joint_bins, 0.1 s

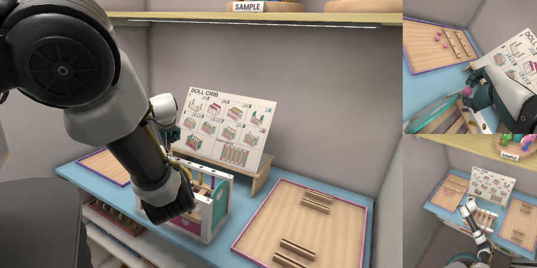R joints 15 22 95 9 -76 21, 511 -391 180, -1 0 -100, 94 -34 -1, 30, tips 15 24 124, 24 69 125, 6 69 125, -10 41 64, -21 39 58. Torso joints 440. Base. Camera -291 -217 601, 85 -33 -40, -35 -94 3

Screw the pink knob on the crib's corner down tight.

130 139 124 164 130 89 79 128 128 128 128 128 128 128 128 128 128 128 128 128 128 128 128 128 128 128
